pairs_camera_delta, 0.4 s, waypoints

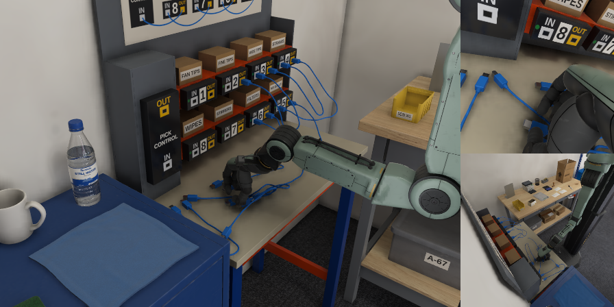R 5 124 1209, -25 89 38, -38 -45 81, 12, tips 22 35 128, 23 79 131, 8 52 89, -14 48 80. Base. Camera 714, 2 -88 -48

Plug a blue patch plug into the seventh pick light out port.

position x=-12 y=+22 z=+8 rotation rx=+0.9 ry=+1.7 rz=-2.3 grip=+1 thumb thumb_x=+0 thumb_y=-1 thumb_z=+0 index index_x=+0 index_y=+0 index_z=+0 middle middle_x=+0 middle_y=+0 middle_z=+0 ring ring_x=+0 ring_y=+0 ring_z=+0 | base forward=+0 left=+0 turn_left=+0.0
